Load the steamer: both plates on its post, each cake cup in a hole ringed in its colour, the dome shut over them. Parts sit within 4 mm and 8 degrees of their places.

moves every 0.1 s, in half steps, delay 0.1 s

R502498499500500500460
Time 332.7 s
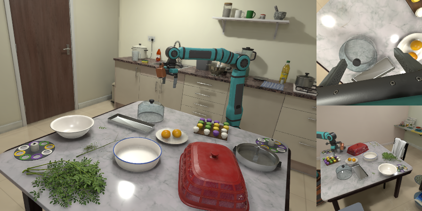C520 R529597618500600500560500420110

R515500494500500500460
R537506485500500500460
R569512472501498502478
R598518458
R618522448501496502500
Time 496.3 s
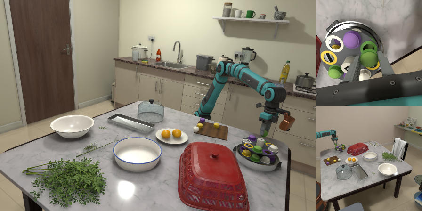C520 R662629514500600500584500555039

R497542503
R497544503
R499536502
R499528502
R501516502
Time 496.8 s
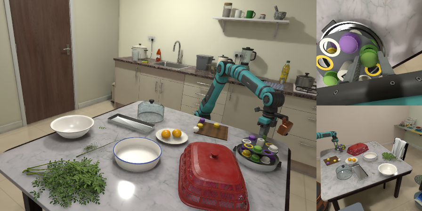C520 R662636514500600500584500555039

R499508504
R499504502
hold
R501498502
R501498502500500500509
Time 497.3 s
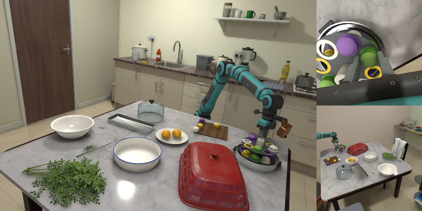C520 R662639514500600500584500555039

hold
hold
hold
R499492504
R499476504
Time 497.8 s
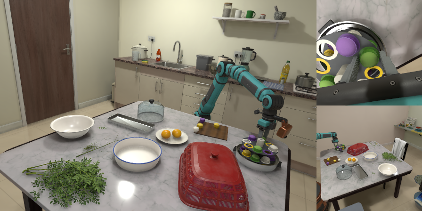C520 R662639514500600500584500555048

R499454504
R494436514
R487428528
R471434560
R456448589
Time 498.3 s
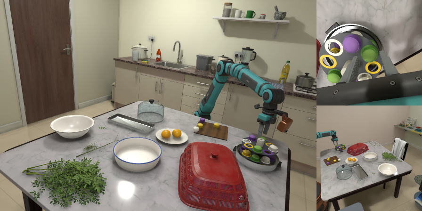C520 R661631515500600500584500555048

R444470613
R439488625
R439502629
R437510630
R437516630
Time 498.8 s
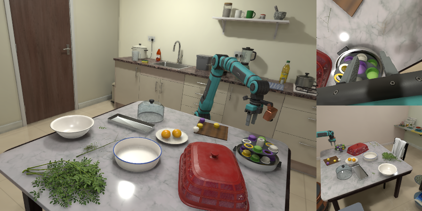C520 R650626538501600500584500555048

R437522632500502500500
R437526630
R437528630
R439532629
R438536627
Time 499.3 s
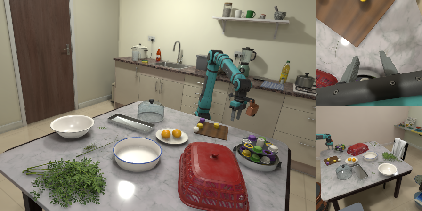C520 R637631564501600500584499554048

R439544625
R440552621
R448564610
R456572593
R469572567
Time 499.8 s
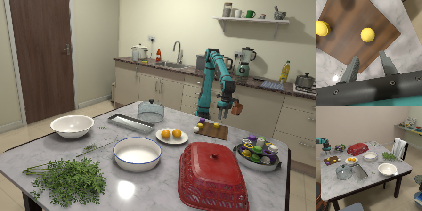C520 R626640586501600500584499554048

R482562538
R493540519501500502500
hold
hold
hold
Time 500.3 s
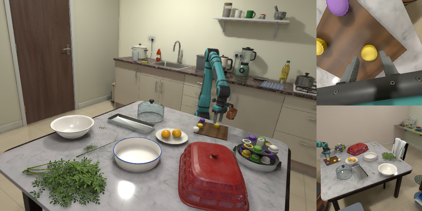C520 R621652594500600500584500554048

hold
R501508502
R501520502
R501530502
R499530502
R498524501
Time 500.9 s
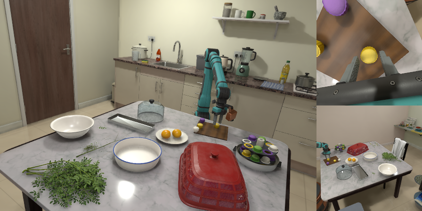C520 R622655594500600500584500554048

R500516500
R501508502
R501504502
hold
R501500502500500500489
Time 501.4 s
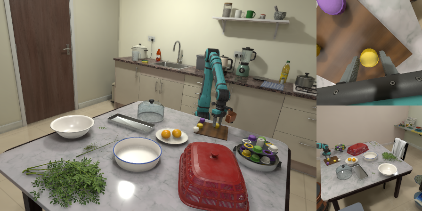C520 R621658594500600500584500554048

hold
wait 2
R499494502
R500476500
R500452494
R506426469
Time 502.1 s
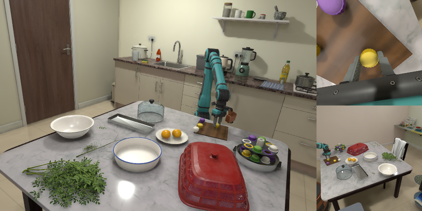C520 R621658594500600500584500554038

R509410442
R513410411
R515418390
R517430375
R519438368500502500500
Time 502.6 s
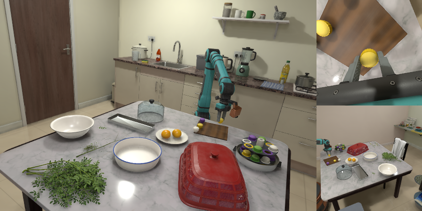C520 R623642582500600500584500554038

R520444364
R520448364
R519452362
R519456362
R519458362498502501500
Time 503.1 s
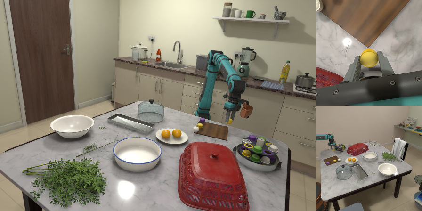C520 R627631554500600501585500553038

R519462360
R519464360
R519468360
R518476358
R519484360
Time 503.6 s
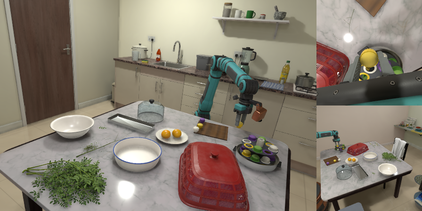C520 R632624525500600500585500552038

R519500368499502498500
R517516383
R512532416
R507540450498500501500
R502530479
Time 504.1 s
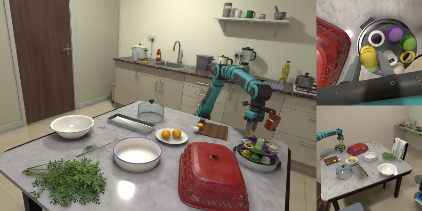C520 R635625499500600501586499552038

hold
hold
hold
hold
R499498502
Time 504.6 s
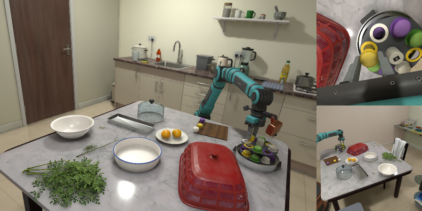C520 R636629496500600500585500552038

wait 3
R499496504
hold
hold
R499512502
R499528502
R499542502
R499544502
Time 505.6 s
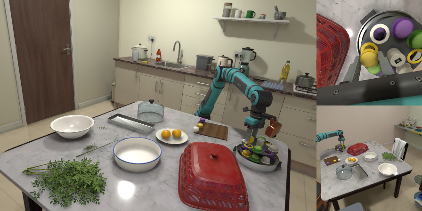C520 R636632497500600500585500552038

R499536502
R499526504
R501514502
R501506502
R501502502
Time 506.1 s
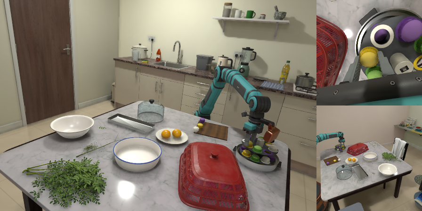C520 R635638497500600500585500552038

hold
hold
R499498504500500500510
hold
hold
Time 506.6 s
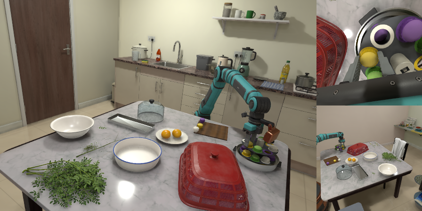C520 R636639497500600500585500552048

hold
R501492502
R501476502
R499456502
R493438512
R487430527
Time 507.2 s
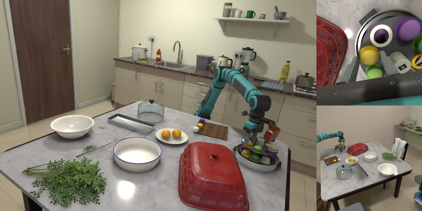C520 R636637497500600500585500552048

R472438558
R458452589
R446470613
R439486625500502500500
R436500628
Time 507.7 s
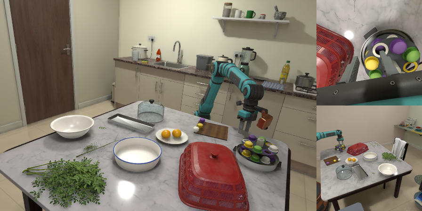C520 R628626511500600500585500552048

R436510628
R437514630
R437518630
R439522629
R438524627500502500500
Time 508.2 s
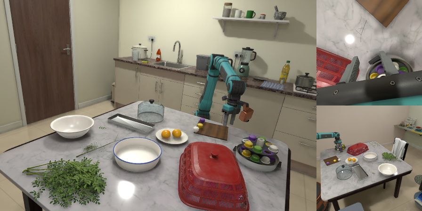C520 R615629536500600500586500551048

R438528627
R436528628
R438532627
R437534625
R439540623
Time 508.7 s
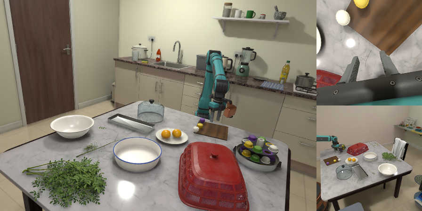C520 R603635561500600500586500551048

R440544621
R444554613
R451560601501502502500
R465560574
R479554545
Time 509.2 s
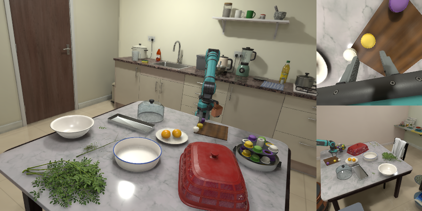C520 R591646584500600500587500550048

R489536522
hold
R499504504500500500500
hold
hold
hold
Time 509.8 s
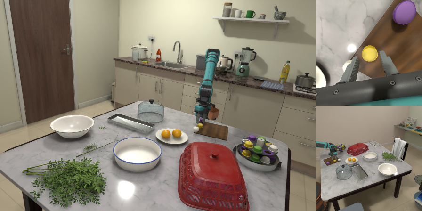C520 R589652588500600500587500550048

hold
R502496499
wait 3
R501498502
hold
hold
R501508502
R501520502
R503528503
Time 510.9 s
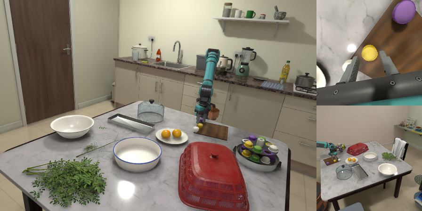C520 R589652587500600500587500550048

R503530503
R501524504
R501518502
R500510500
R500504500
